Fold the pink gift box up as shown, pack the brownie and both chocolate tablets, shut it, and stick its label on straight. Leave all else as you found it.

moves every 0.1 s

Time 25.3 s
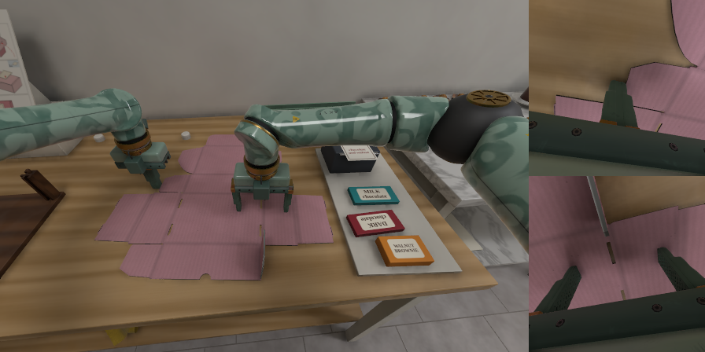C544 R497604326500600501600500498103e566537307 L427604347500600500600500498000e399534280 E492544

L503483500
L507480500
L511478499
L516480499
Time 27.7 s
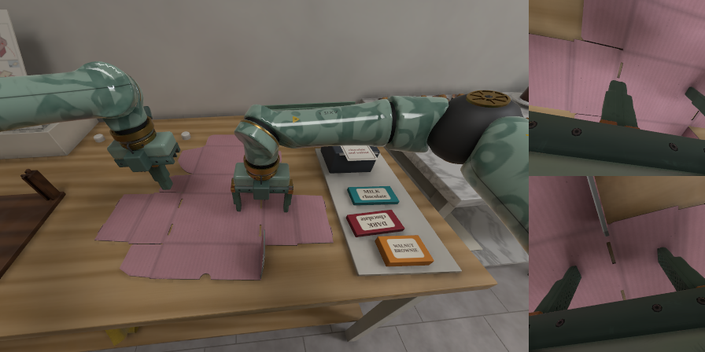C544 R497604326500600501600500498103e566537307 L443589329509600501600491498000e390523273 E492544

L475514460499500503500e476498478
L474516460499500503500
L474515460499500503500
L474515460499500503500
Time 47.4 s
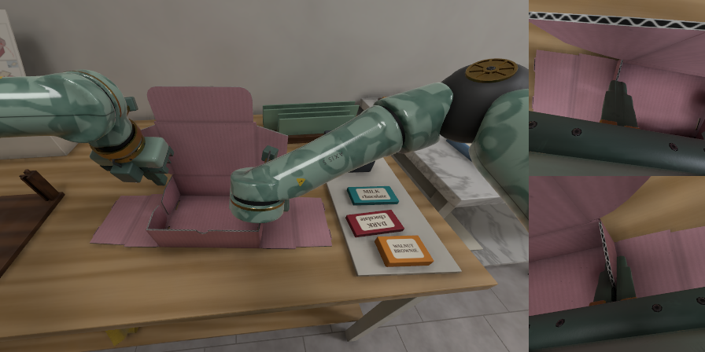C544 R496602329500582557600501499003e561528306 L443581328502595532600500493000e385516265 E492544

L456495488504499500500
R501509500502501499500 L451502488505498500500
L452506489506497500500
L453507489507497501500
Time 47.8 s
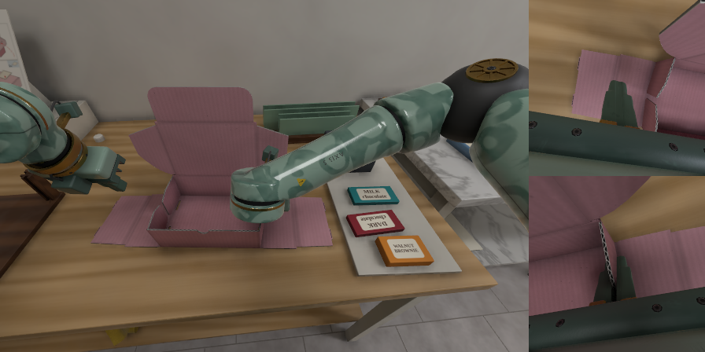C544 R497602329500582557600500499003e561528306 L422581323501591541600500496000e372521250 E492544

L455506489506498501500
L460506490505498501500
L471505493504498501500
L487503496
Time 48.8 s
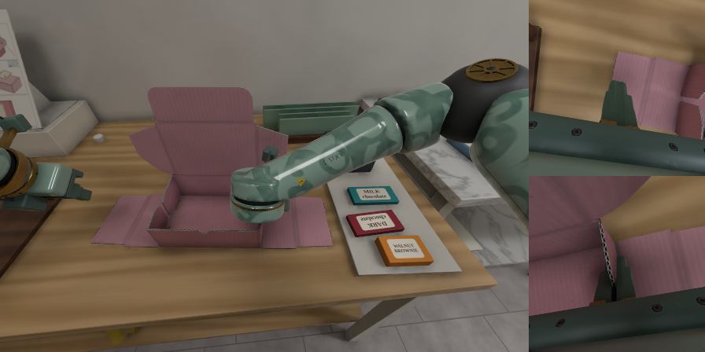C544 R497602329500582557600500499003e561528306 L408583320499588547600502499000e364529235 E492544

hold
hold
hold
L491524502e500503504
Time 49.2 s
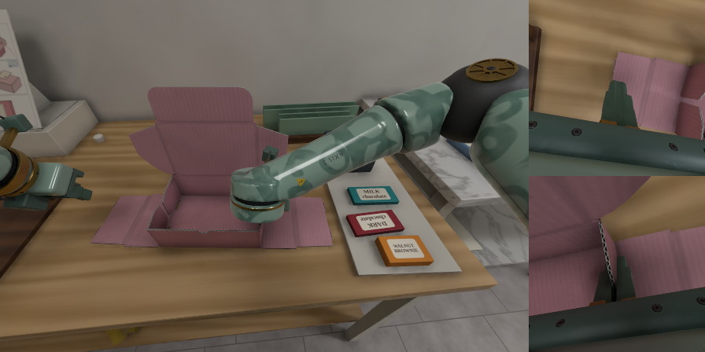C544 R497602329500582557600500499003e561528306 L408583320499588547600502499000e364529235 E492544

L483545504500501500500e500511505
L484548504
L489541502500501499500
L494529501
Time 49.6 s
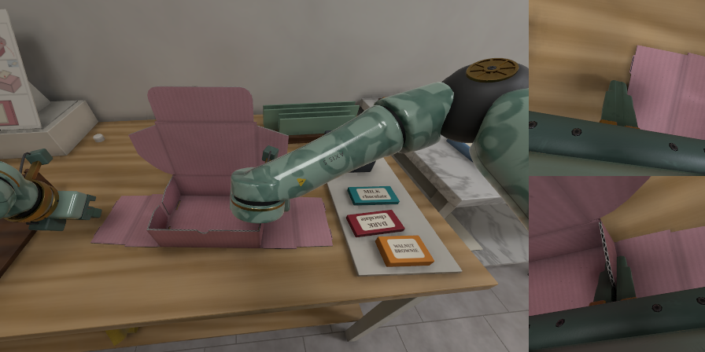C544 R497602329500582557600500499003e561528306 L402602322500588547600501498000e363534236 E492544

L498517500
L499508500
hold
L499507499499500500500
hold
L500507499
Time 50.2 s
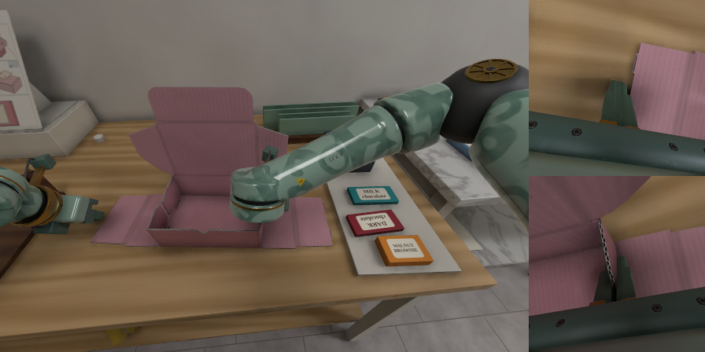C544 R497602329500582557600500499003e561528307 L402604322500588548600502497000e363536236 E492544

L504505500
L508504500
L509504500
L508503500
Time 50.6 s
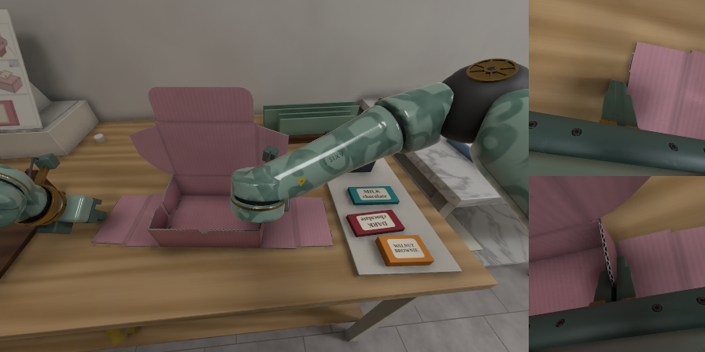C544 R497602329500582557600500499003e562528306 L404604322499588547600502498000e364535237 E492544

hold
hold
hold
L502501500
L503497500
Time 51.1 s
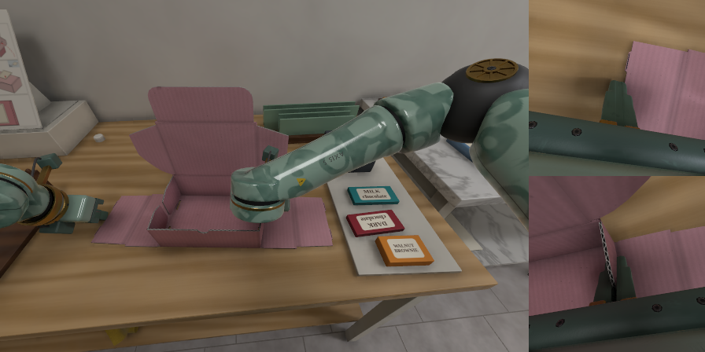C544 R497602329500582557600500499003e562528306 L404603322499588547600502498000e364535238 E492544

L505489500
L507482499
L512477499
L516476499e505485510
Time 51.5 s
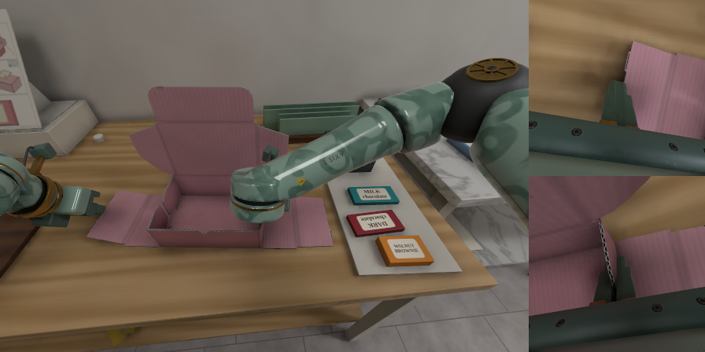C544 R497602329501582557600500499003e562528306 L406596322499588547600503498000e364533237 E492544

L521478500
L523484500500500496500
L524496502499501482500
L522508505499501468500
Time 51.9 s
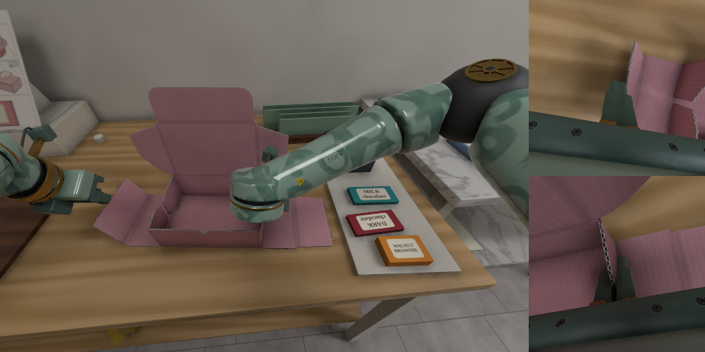C544 R497602329501582557600500498003e561528306 L415589322508588546600492497000e365530239 E492544

L515513506500500464500
L509516505500500468500
L505526507501500485500
L505535508501500501500
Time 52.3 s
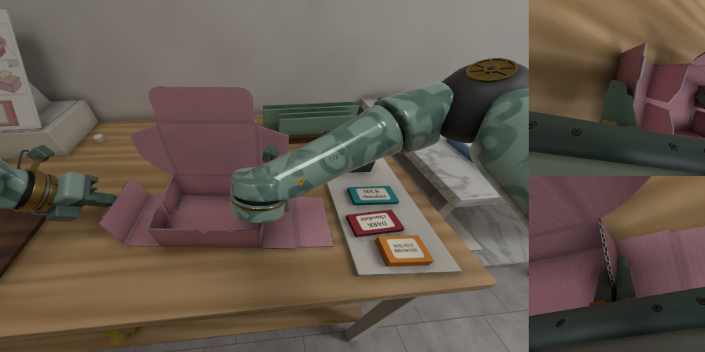C544 R497602329501582557600500499003e562528306 L420596325542578546589454498000e363538236 E492544

L508525505500501505500
L509506502
L510490500e504491510
L512481499e504488509
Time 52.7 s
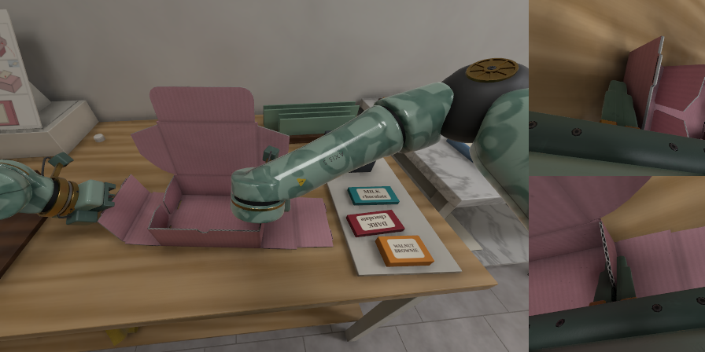C544 R497602329501582557600500498003e562528306 L422600327539580546591458498000e365537240 E492544

L516477499501500499500
L517478499500500498500
L513488500
L507498500
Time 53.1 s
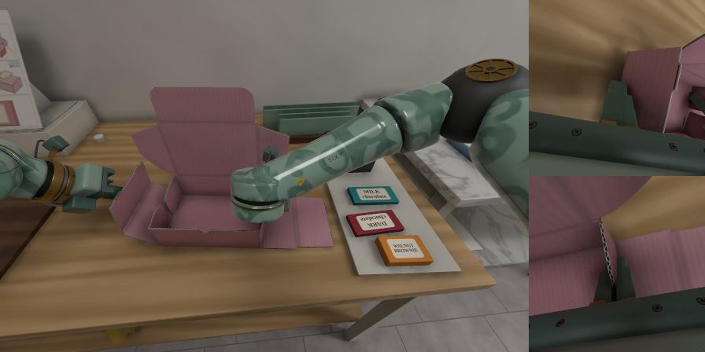C544 R497602329501582557600500498003e561528306 L427591326539580546590457498000e365534240 E492544

hold
hold
L499502500500500500500
hold
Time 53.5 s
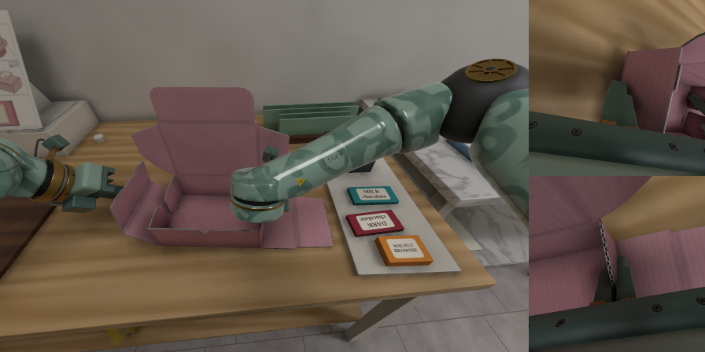C544 R497602329501582557600500498003e561528306 L427590326539580546590457498000e365534240 E492544

hold
hold
L499501500
hold
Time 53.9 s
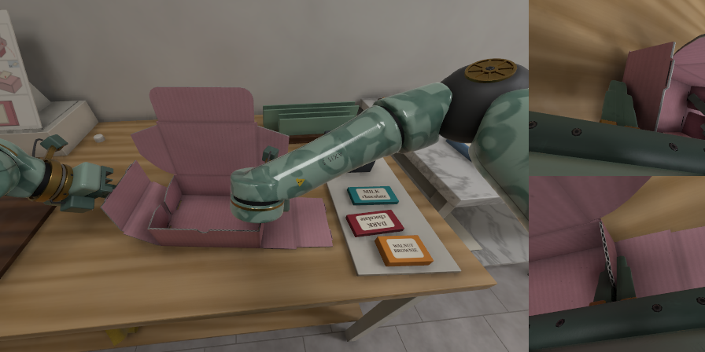C544 R497602329501582557600500498003e561528306 L426590326539580546590457498000e365534240 E492544

L500502500
hold
hold
L499501500
hold
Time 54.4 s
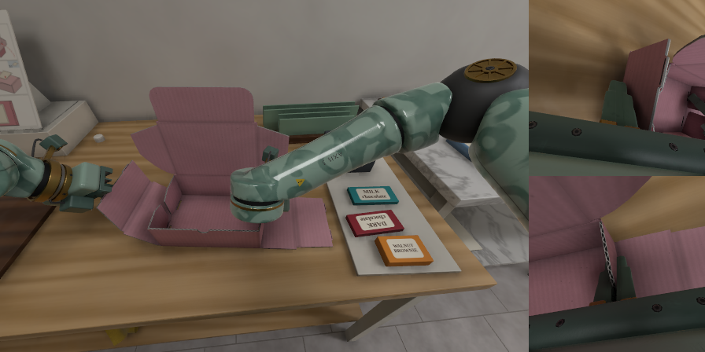C544 R497602329501582557600500498003e561528306 L426590326539580546590456498000e365534240 E492544

hold
hold
L500502500500500500540
L500502500500500500540
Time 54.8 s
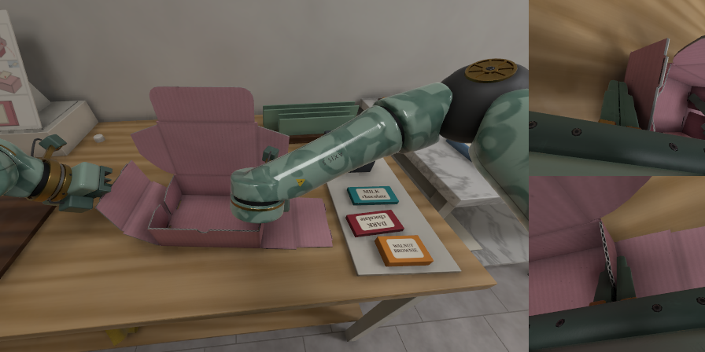C544 R497602329501582557600500498003e561528306 L426590326539580546590457498014e365534239 E492544

L501503499500500500530
hold
L508500500500500499500
L528492500500501497500
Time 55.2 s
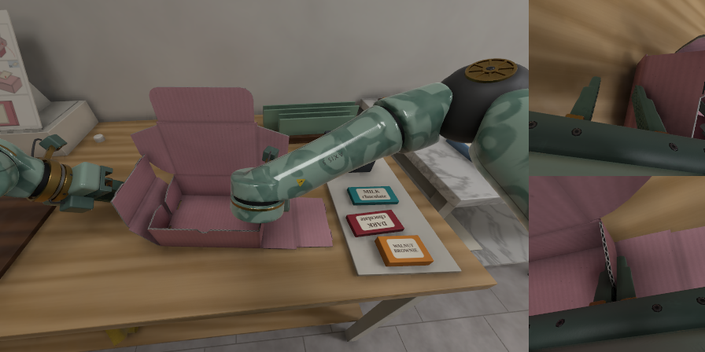C544 R497602329501582557600500498003e561528306 L427590326540579547590456498043e365534240 E492544

L543488500500501500500
L545492500500500510500
L534496500500500515500
L523501499500501509500
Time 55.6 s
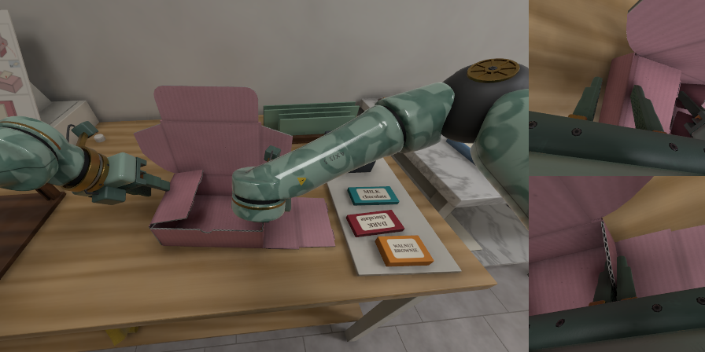C544 R498602329502583556600500497003e562528307 L444585326531583546594466498044e372527253 E492544

hold
L498504500500500500500
hold
hold
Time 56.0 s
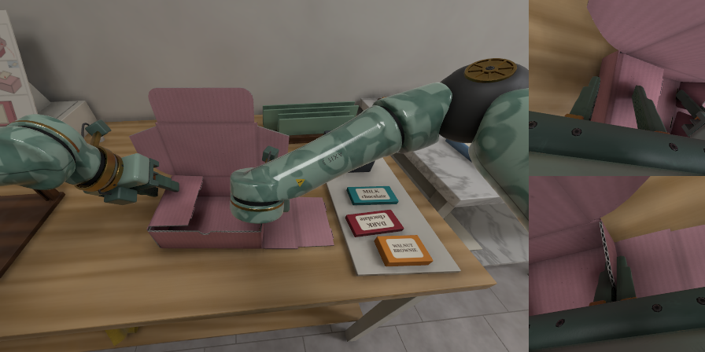C544 R497602329501582557600500498003e561528306 L446585326529584547595469497044e373526255 E492544

L498502500
L500505500500500503500e508493510
L503510500500500510500
L504516500499500517500
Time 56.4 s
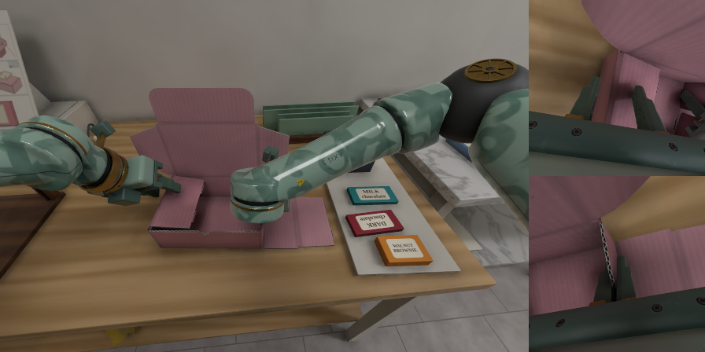C544 R497602329501582557600500498003e561528306 L447586326526584547596472497044e376524258 E492544

L501521500499500521500
L497523500500500519500
L493522500501500511500
L491520500
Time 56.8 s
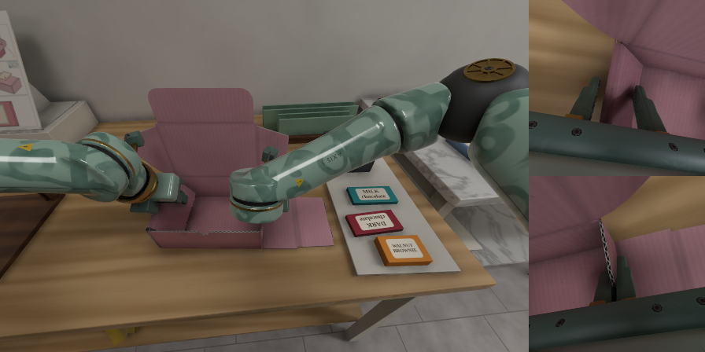C544 R497602329501582557600500498003e560528306 L447595326502588547600499497044e384522267 E492544

L491518500
L492514500
hold
L497503500
